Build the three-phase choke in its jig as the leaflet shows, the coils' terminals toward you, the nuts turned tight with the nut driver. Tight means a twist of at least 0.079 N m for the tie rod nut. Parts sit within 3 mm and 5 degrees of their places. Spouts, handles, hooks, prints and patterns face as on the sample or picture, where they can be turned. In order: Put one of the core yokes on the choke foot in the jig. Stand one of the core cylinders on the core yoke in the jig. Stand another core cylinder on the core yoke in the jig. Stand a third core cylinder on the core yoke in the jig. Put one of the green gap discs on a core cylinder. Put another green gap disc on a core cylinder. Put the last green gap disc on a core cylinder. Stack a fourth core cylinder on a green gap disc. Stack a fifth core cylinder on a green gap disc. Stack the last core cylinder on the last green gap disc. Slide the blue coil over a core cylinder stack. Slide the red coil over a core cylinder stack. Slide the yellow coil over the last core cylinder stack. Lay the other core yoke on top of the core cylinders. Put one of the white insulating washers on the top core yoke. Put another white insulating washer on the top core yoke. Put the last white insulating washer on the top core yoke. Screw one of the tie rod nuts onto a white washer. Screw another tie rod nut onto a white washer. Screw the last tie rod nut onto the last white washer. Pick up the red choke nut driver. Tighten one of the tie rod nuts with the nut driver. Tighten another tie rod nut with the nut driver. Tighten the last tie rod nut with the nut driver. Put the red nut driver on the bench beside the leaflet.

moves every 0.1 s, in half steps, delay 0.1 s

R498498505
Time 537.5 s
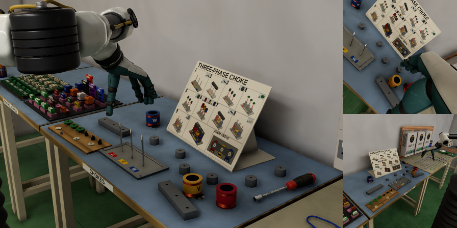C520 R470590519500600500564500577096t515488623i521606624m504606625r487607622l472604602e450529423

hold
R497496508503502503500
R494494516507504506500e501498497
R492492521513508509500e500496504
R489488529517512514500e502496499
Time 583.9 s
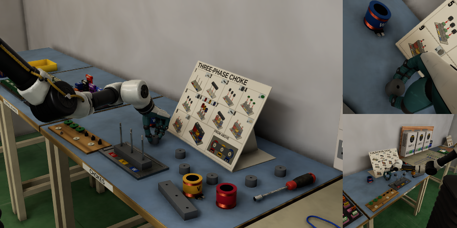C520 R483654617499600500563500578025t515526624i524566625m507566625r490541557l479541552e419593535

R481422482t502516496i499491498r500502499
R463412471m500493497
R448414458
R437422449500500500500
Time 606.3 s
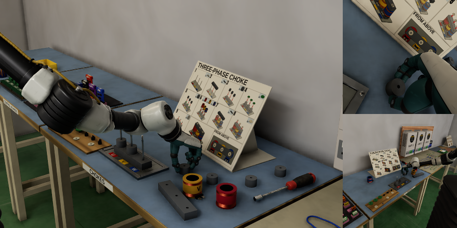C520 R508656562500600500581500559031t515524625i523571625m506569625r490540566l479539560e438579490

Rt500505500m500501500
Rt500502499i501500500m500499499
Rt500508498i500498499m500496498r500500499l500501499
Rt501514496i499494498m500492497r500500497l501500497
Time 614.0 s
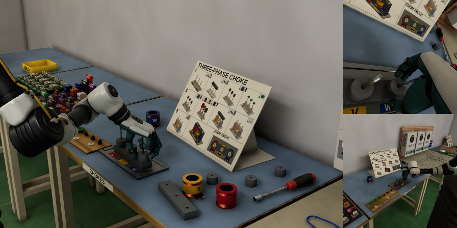C520 R475649571501600498599499511039t515520624i524574625m506574625r490542565l478540558e419596494

R498462501
R498446501r500499501l501500501
R498436501
R498432501
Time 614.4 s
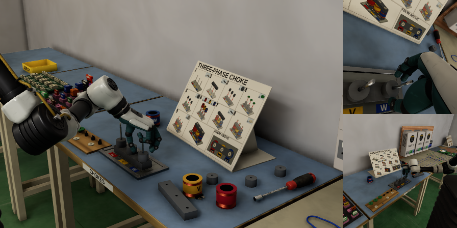C520 R475641571502600498599499511039t515520624i524574625m506574625r490540566l478539559e425592491

R498440501
R496454502
R496472502
R498486501
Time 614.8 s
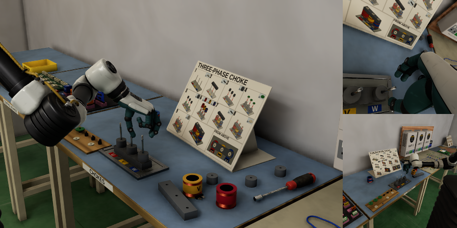C520 R475631571501600498599499511039t515520624i524574625m506574625r490540566l479539559e431587490

hold
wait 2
Rt500499500i500502500m500499500
Rt500493501i498509502m499490495
Rt500481502i496520502m499478479
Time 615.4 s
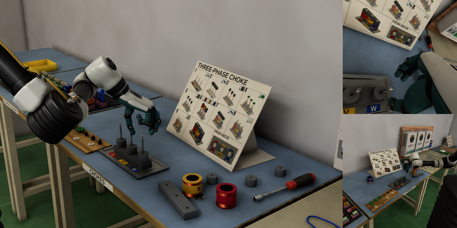C520 R475629571501600498599499511040t515519624i524575625m506573625r490540566l479539559e432585490

Rt500474500i494523500m500472461
Rt500477497i494521496m501482458
Ri495512497m501494474
Rm501499489
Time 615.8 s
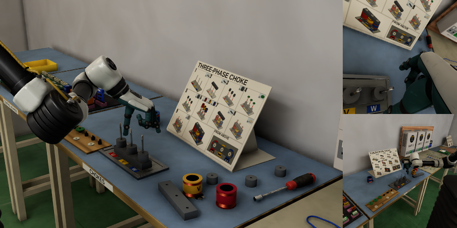C520 R475629571501600498599499511067t515492624i517603625m506544581r490540566l479539559e432585490

Rm500500496
hold
R494492507500498500500t501511501i500489501m500500499
R490484516500492500500i500488501
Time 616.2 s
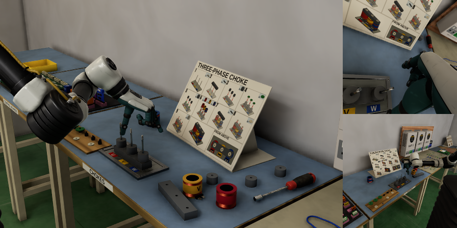C520 R475629571501600498599499511071t515488623i515604624m506544574r490540566l479539559e432585490

R481472531500484500500t500513500i500488499
R471464546500478500500t500510495i500488489
R465462558500476500500t500512488i501487482
R462468561500476500500t500511484i501490485
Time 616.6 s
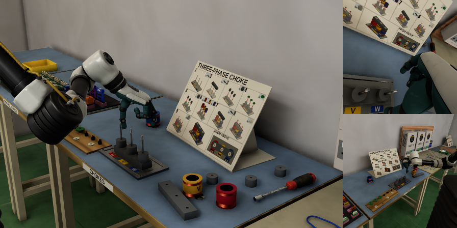C520 R472624576501600498598499521046t515504623i515587622m506544574r490540566l479539559e431588493

R466476555500478500500t500507489i500497493
R474486540500480500500t500505493i500498499
R484494523500486500500t500503499i500498499r500500499
R493496508t500502498i500499500r500501500
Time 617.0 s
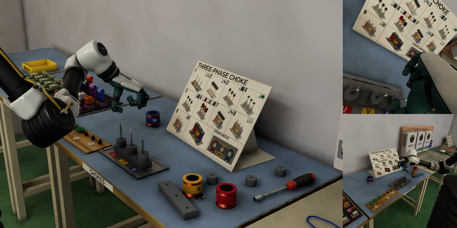C520 R465620588502600498593499536030t516516608i516577608m506544574r490540566l479539559e424595504

hold
R498496501
hold
Rr500499500 B499498504
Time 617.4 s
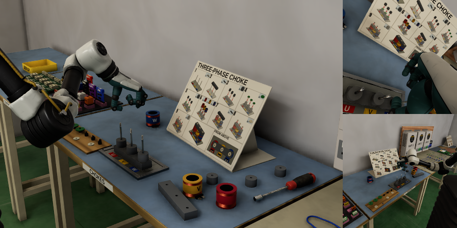C520 R465619588502600499592499539027t516518606i516576608m506544574r490541566l479540560e423595504

B494493517
B488486534
B483480550
B480475560
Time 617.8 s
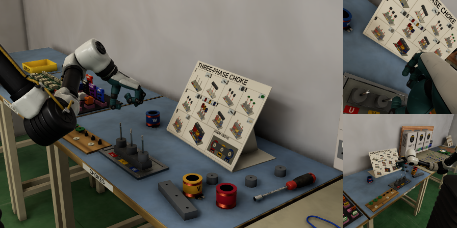C520 R463619593502600498590499543027t516518606i516576608m506544574r490540566l479540560e426595506

B479473564
B479473564
B481476558
B485480547
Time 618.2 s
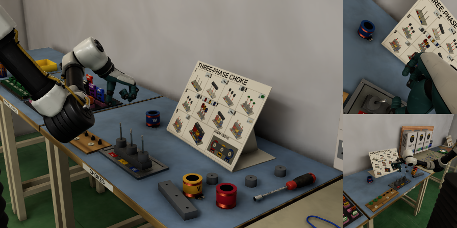C520 R457620604502600499581499559027t516518606i516576608m506544574r490540566l479540560e436595513

B490487530
B496495513
hold
hold
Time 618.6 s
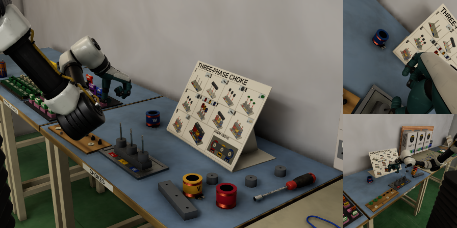C520 R452620610502600499574499567027t516518606i516576608m506544574r490540566l479540560e439596517

hold
hold
hold
hold
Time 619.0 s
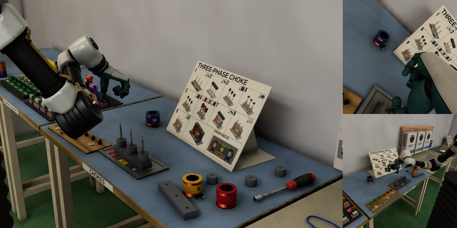C520 R452619611502600499575499567027t516518606i516576608m506544574r490540566l479540560e440595517

hold
hold
hold
hold
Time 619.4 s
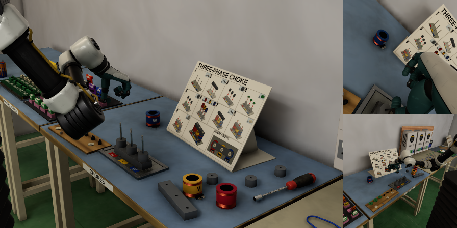C520 R452619610502600499575499567027t516518606i516576608m506544574r490540566l479540560e440595517

R485502511500490500500
R471506522500480500500
R451518538500472500500
R438528548500470500500
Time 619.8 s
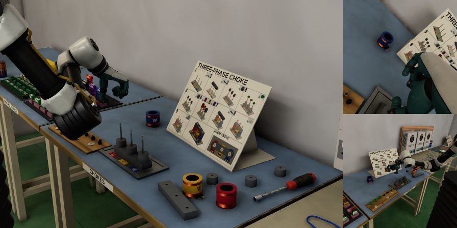C520 R448621613502600499568499573027t516518606i516576608m506544574r490540566l479540560e434599520

R430540554501468502500
R428546555501468502500
R430550554501468502500
R430554554501470502500
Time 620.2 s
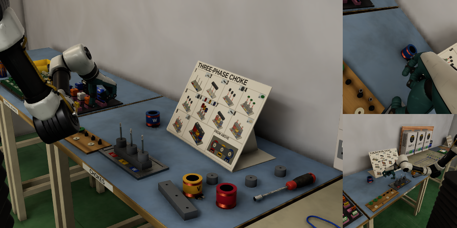C520 R434630625501600499549500587027t516518606i516576608m506544574r490540566l479540560e417604527

R432558553501470502500
R435560551502470499500
R442558546502470499500
R448554539501472502500
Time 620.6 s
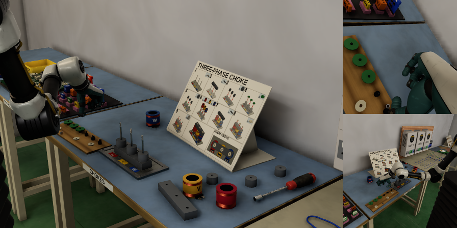C520 R422641635501600499532500595027t516518606i516576608m506544574r490540566l479540560e408604533

R460542529501478502500
R475530518503484501500
R488514508
hold
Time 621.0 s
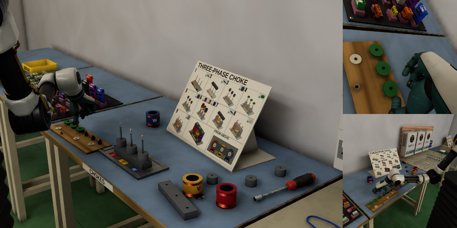C520 R413651642500600500515500599027t516518606i516576608m506544574r490540566l479540560e402603538

R498496496500500500500
R498496496
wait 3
R499496498
hold
hold
R501510497
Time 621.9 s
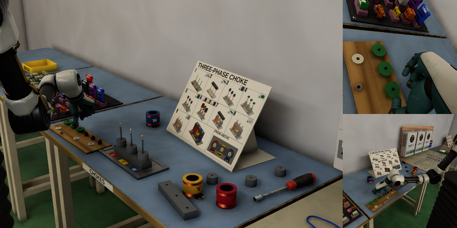C520 R413652642500600500515500599027t516518606i516576608m506544574r490540566l479540560e402603538

R503522497
R501528497
R499526498
R497520499
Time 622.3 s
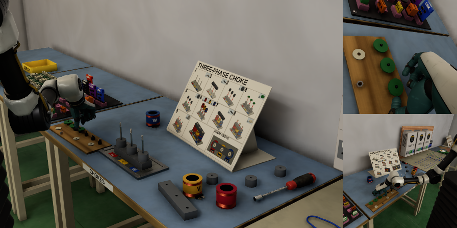C520 R414657641500600500515500599027t516518606i516576608m506544574r490540566l479540560e402603538

R497512499
hold
R499500498
hold
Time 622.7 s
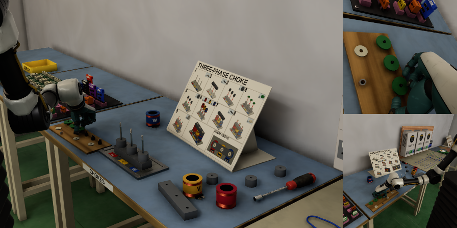C520 R414659642500600500515500599027t516518606i516576608m506544574r490540566l479540560e401603538

R499496498
Rt501504500i501495500
hold
Rt501504500i501495500
Ri500495500
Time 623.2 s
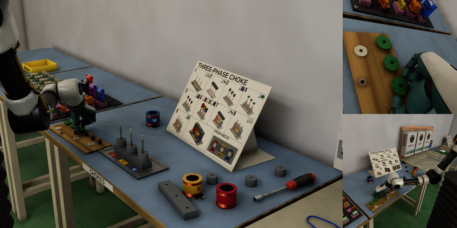C520 R414659641500600500515500599022t516521606i517572608m506544574r490540566l479540560e402603538

Rt500502500i500495500
Ri500495500
Ri500499500
Ri500498499m500500499r500501499l500500499
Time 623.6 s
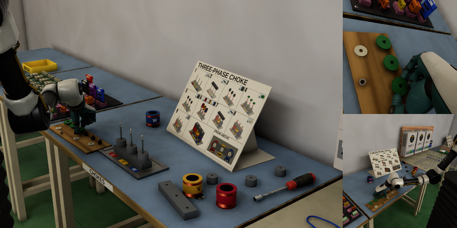C520 R414659641500600500515500599018t517523606i517567608m506544574r490540566l479540560e402603538

Rt500502499m500500497r500500497l500500497
Rt500503499i500496498
Rm500500497r500500497l500500498
Rm500500497r500500497l500500498
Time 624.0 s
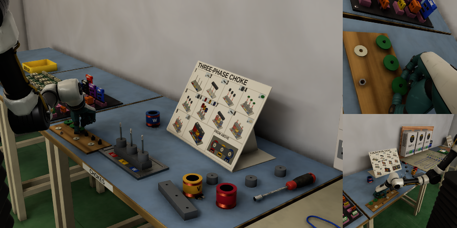C520 R414659641500600500515500599016t517524606i517567607m506544571r490540563l479540557e402603538

Rm500500497l500501498
Ri501496499m500500497r500501498l500501498
hold
hold
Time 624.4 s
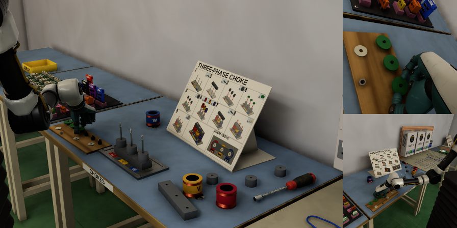C520 R414659641500600500515500599016t517525606i517567608m506544568r490541560l478541555e402603538

R497490499m500500499r499501499l500500499
R497482499
R499476498
R499472498
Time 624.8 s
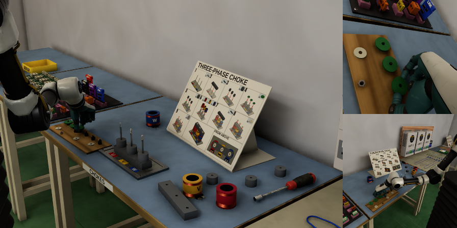C520 R414657642500600500515500599016t517525606i518567608m506544567r490542559l478541554e402603538

R499468498
R499466498
R499478498
hold
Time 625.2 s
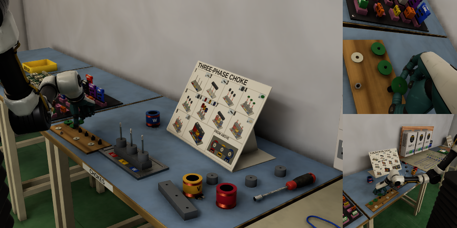C520 R414651642500600500515500599016t517525606i518567608m506544566r490542559l478541554e402603538

hold
R508484490500506500500
R521472477500514500500
R535458462500522500500
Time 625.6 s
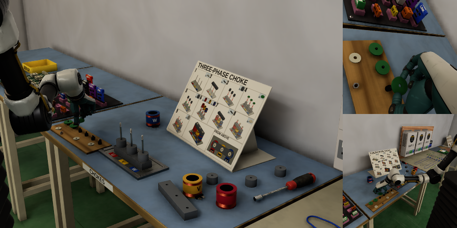C520 R415650640500600500518500598016t517525606i518567608m506544566r490542559l478541554e403603537

R547450450500528500500
R559446440500530500500
R563446436500530500500
R564448433500528500500
